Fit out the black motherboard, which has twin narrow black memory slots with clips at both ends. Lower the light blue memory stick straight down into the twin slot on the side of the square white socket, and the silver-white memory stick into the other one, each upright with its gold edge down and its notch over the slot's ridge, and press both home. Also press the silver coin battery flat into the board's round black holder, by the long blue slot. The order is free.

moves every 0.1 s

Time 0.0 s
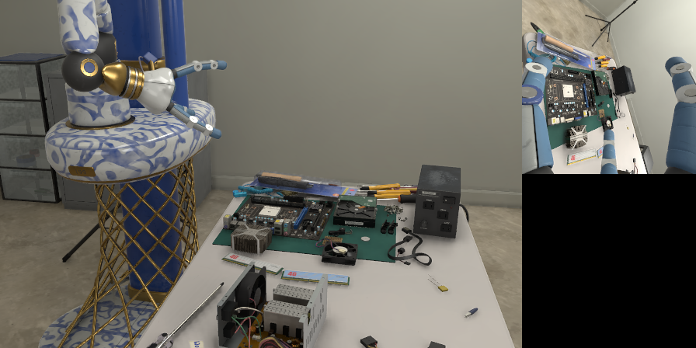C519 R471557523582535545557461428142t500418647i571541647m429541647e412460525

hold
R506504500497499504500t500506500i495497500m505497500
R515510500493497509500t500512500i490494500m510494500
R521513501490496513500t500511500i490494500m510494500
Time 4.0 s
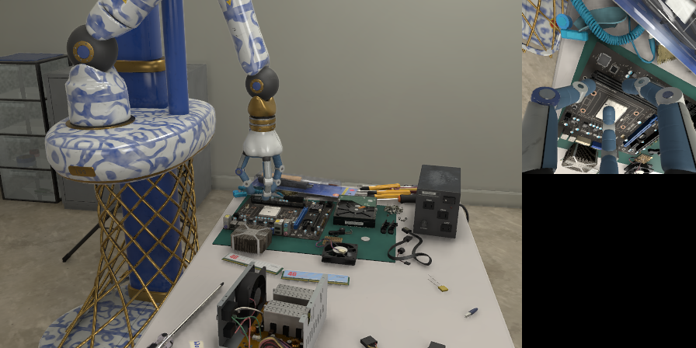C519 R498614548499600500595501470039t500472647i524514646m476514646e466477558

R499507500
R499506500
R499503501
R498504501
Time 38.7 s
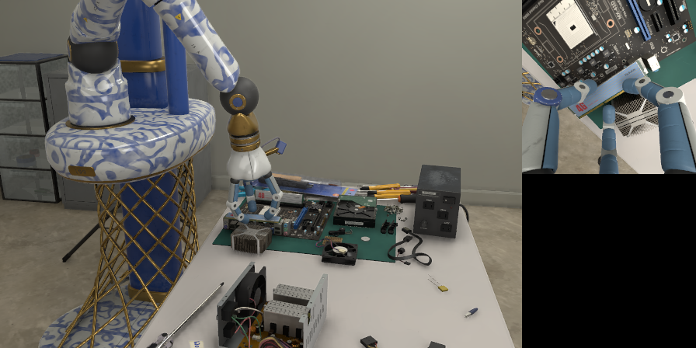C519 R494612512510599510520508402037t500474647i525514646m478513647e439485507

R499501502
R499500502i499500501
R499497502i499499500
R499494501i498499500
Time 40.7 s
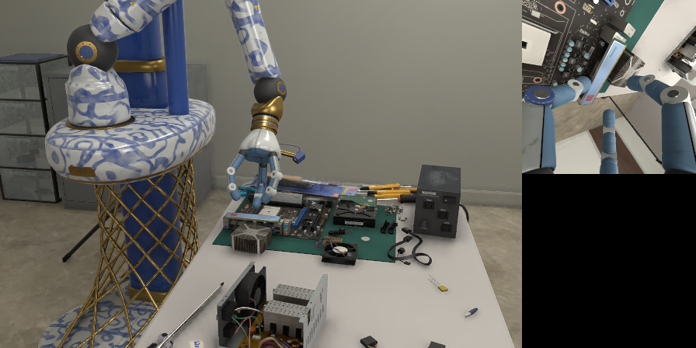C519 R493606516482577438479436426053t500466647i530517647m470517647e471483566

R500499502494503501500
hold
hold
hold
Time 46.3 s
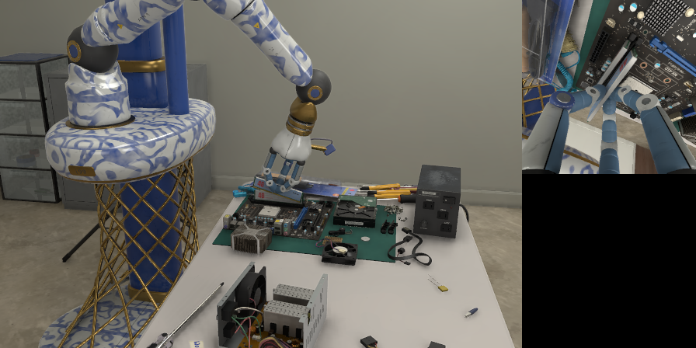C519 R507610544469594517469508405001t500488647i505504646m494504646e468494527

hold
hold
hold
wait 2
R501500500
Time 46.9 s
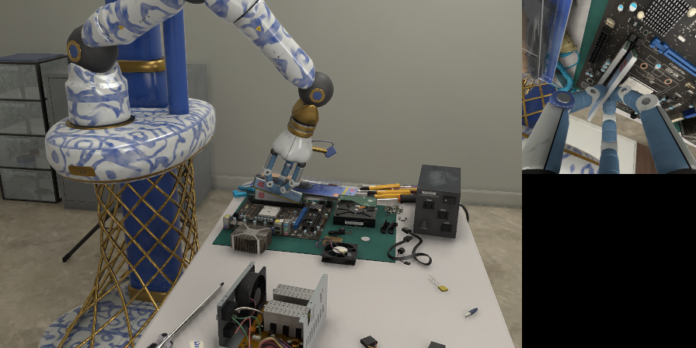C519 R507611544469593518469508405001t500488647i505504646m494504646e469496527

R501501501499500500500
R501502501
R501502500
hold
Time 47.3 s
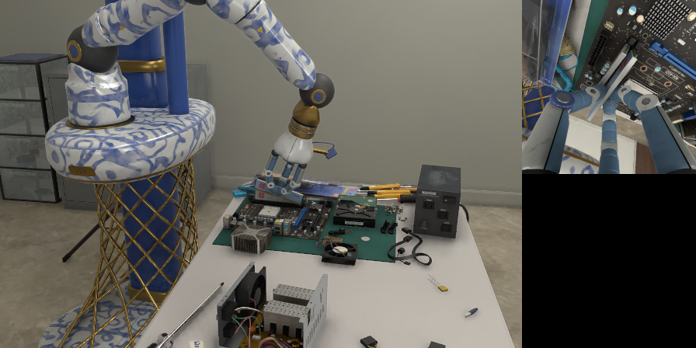C519 R508612544469593517469507405001t500488647i505504646m494504646e469497527

hold
hold
R500501500499499500500
R501502500498499499500t500510495i488492492m511493492
Rt500503499i496497498m504498498
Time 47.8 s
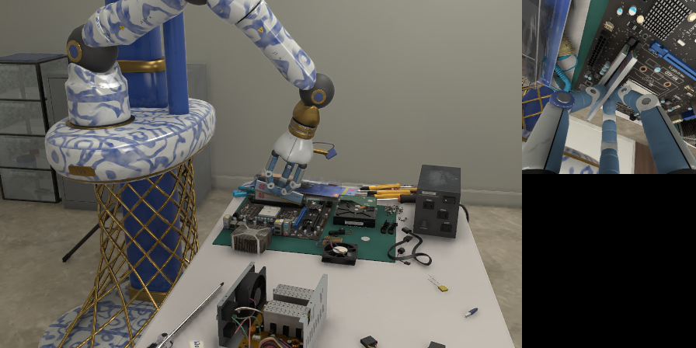C519 R508612544469594516470506405002t500488646i505504646m494504646e470496528

Rt500499500i501500500m499500500
Rt500498500i501500500m499500500
Rt500498500i502500500m499500500
Rt500497500i502501500m498501500
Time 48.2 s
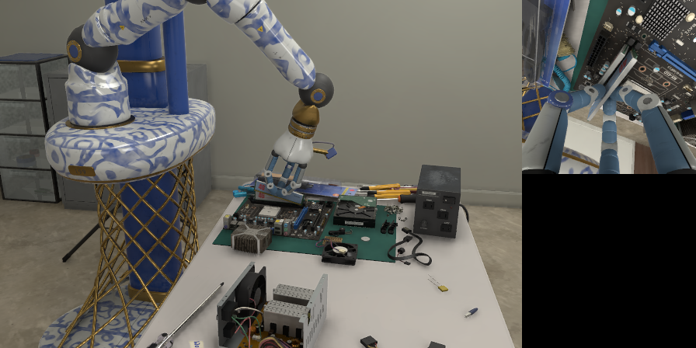C519 R508612544469594515470506405005t500486646i506505647m492506647e469496528

Rt500494500i507503499m494503499
Rt500493500i510504499m492504499
Rt500493501i508503500m494503500
Rt500498501i504502501m497501501
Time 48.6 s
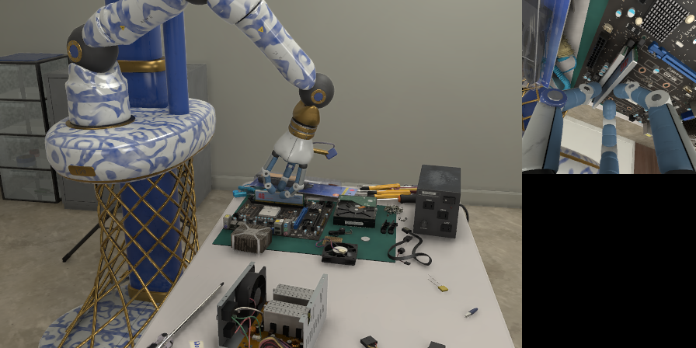C519 R508612544469594515470505405020t500479646i514509646m486509646e470497528

Rt500502500
Rt500504499
Rt500503500
R499498500i500499500
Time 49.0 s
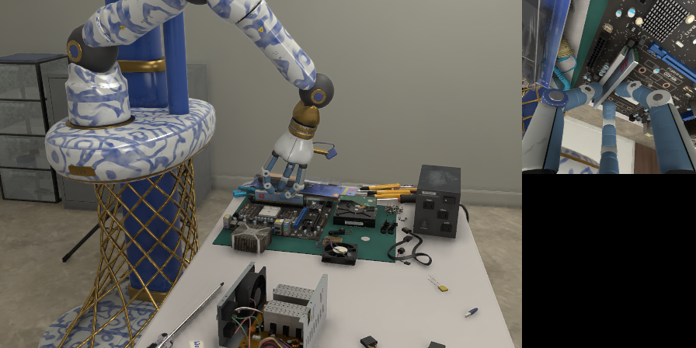C519 R508612544469594515470505405020t500481646i515509647m485509647e470497528

R499495500
R500492500
R500492500500500499500t500503500i497498500m503498500
R498494501498500494500t500506500i499500500m505497500
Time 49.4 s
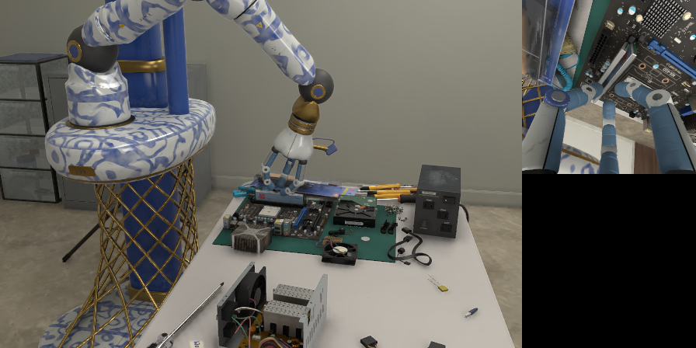C519 R508609544470594515470506405018t500483647i515508647m485509647e469494528

R496496502496500488500
R495497502495500485500t500506500m505497500
R496498502495500485500t500503498i494496498m504497498
R496499502495500486500t500502500i497498500m502499500
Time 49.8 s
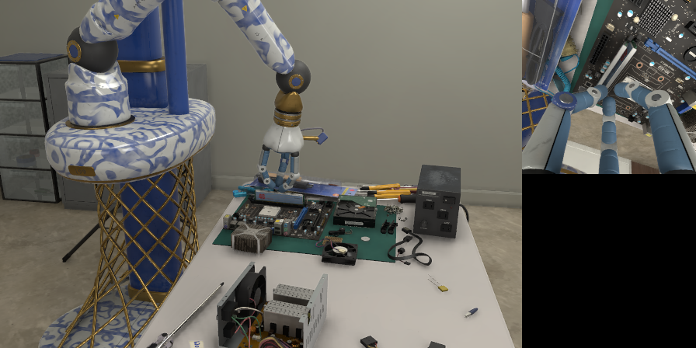C519 R507608545487599509471505405010t500489647i514508647m490506647e463484531

R496499502496500488500i495497500
R497501502498500493500t500501500i499500500m502499500
R499504501t500507496i492496495m509495495
Rt500500499i498499500m500500499
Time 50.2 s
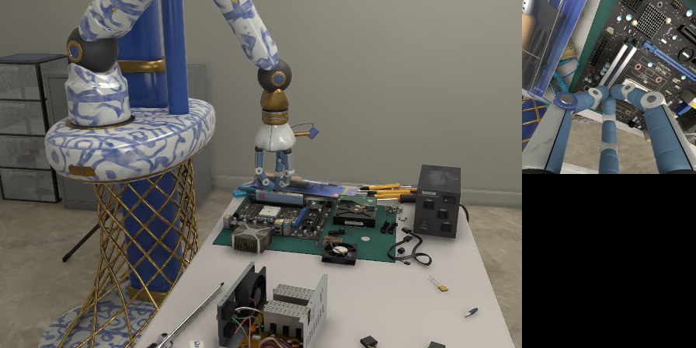C519 R506609546501600505471505404001t500492646i509505646m493504646e461479535

Rt500499501m498501501
Rm498501501
hold
R501499499501500499500t500497500i503501500m497502500
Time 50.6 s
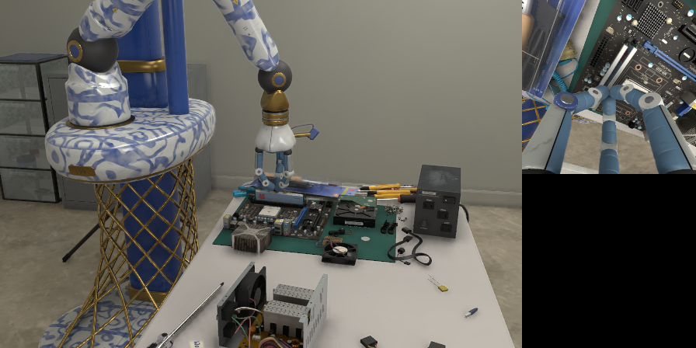C519 R506609546501600505471505404003t500491647i508505647m492505646e461479535

R502492497504500498500t500491500i507504500m492504500
R503486495508500497500t500492500i507504500m493504500
R503489496
R501496498503500499500
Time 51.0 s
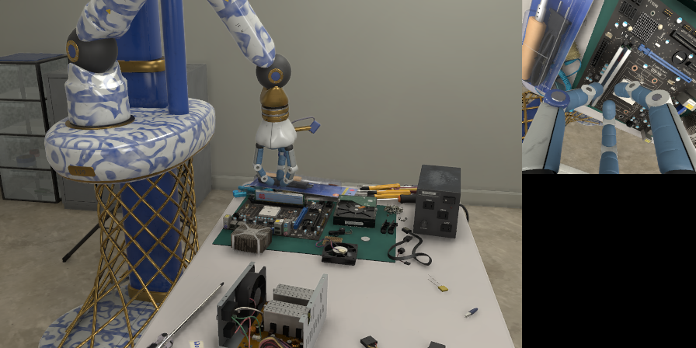C519 R508605544504599512472513405019t500482647i515508647m485509646e456479529

hold
hold
Rt500499500m499500500
Rt500491503i508505503m492505503
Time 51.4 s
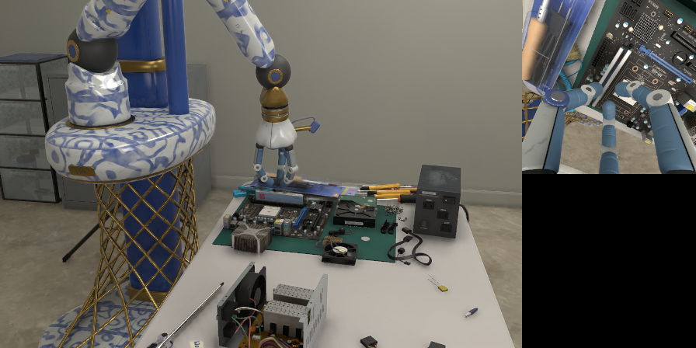C519 R508605544504599513472514405020t500482647i515509647m485509646e456479528

R500500500t500471506i526515506m474515506
Rt500454504i544526503m456525503
Rt500449498i547527497m453527497
Rt500464495i534520494m466520494
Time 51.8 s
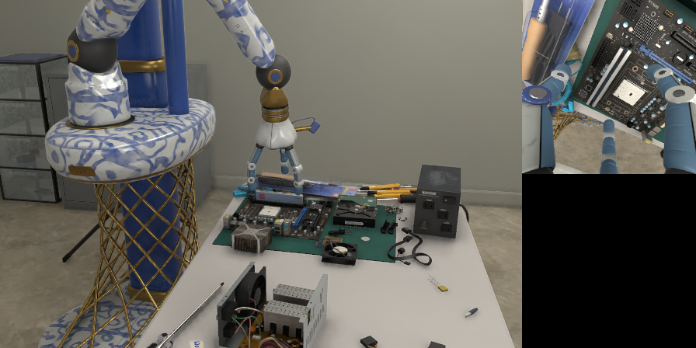C519 R508605544504599513472514405107t500439652i553531652m447531652e456479528

Rt500478494
hold
hold
hold
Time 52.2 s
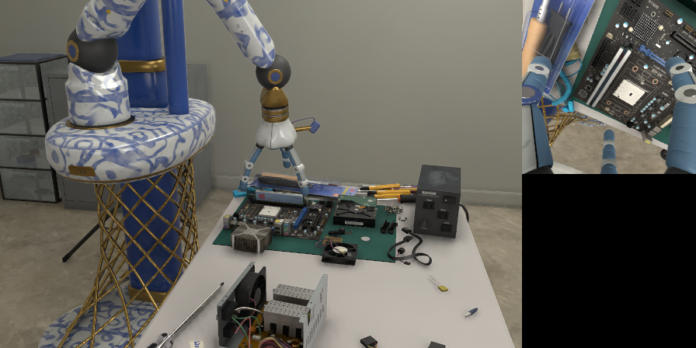C519 R508605544504599513472514405142t500417646i571541647m429541647e456479528

Rt500506500i498499500m502499500
Rt500514500i493496500m507496500
Ri490494500m510494500
Rt500510500i491495500m510494500
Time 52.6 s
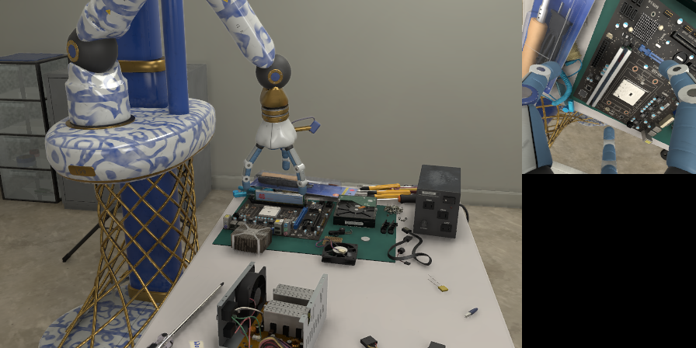C519 R508605544504599513472514405127t500430646i562536647m438536647e456479528

Rt500506500i491495499m509494499
Rt500505500i491495499m509494499
Rt500505500i491495500m510494500
Rt500505500i490494500m511494500
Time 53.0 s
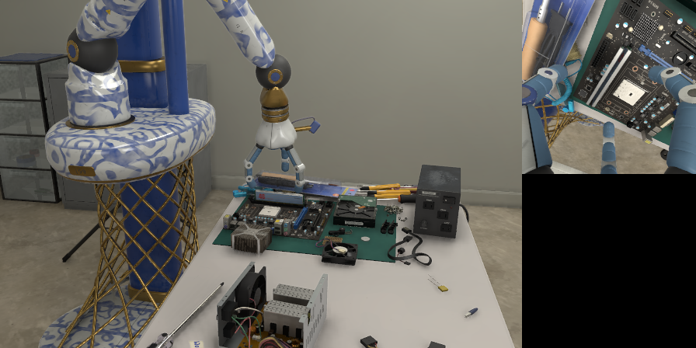C519 R508605544504599513472514405106t500437647i552530647m449529646e456479528

Rt500507500i489494500m511494500
Rt500508500i490494500m511494500
Rt500508500i490494499m511494497
Rt500508500i490494494m511494493
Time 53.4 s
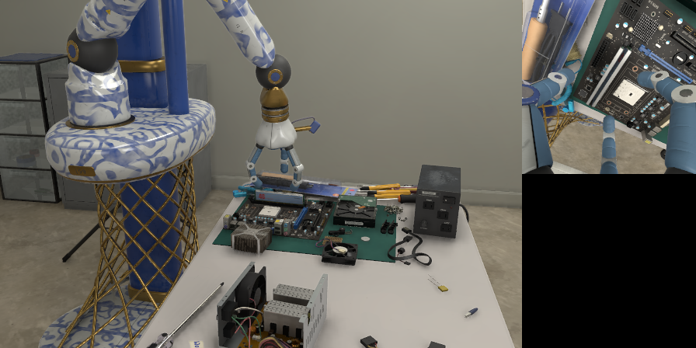C519 R508605544504599513472514405083t500445647i541524647m460523646e456479528

Rt500508500i490494491m510494489
Rt500508500i489494487m510494489
Rt500511495i490494491m509495493
Rt500512491i490494495m509495497
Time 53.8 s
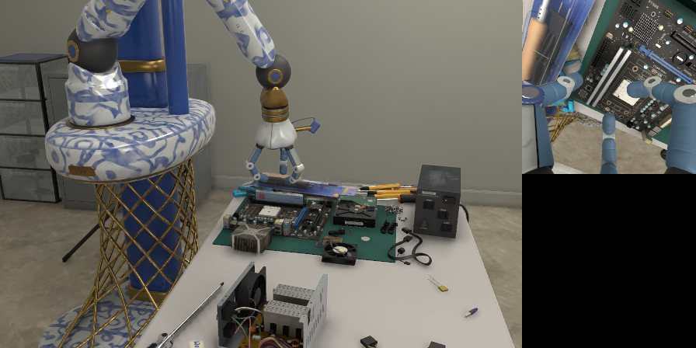C519 R508605544504599513472514405052t500458644i526515634m474515634e456479528

Rt500512488i491495498m508495498
Rt500512490i490494499m510494499
Rt500510494i495497499m505497499
Rt500507498i496497500m504498500
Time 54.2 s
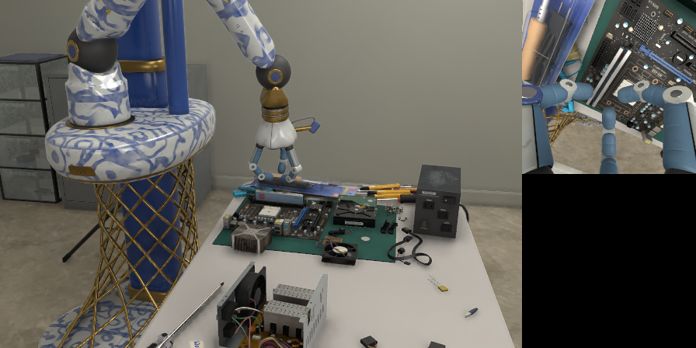C519 R508605544504599513472514405029t500472633i517510632m483510632e456479528

Rt500505499i496498500m503498500
Rt500505500
Rt500506500i498499500m502499500
Rt500506500
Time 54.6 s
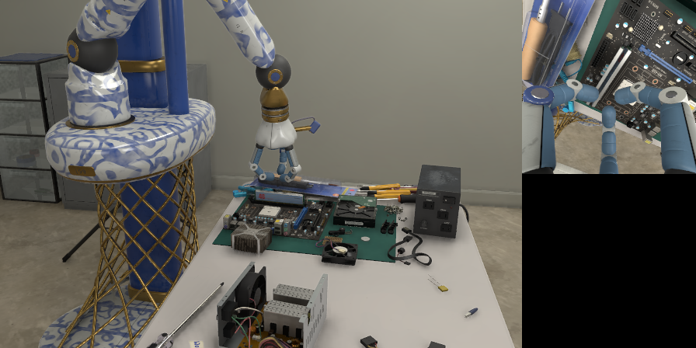C519 R508605544504599513472514405020t500479633i514508632m486508632e456479528

Rt500505500
Rt500500499
Rt500502499i496498498m504498498
Rt500502500i500499500m501500500
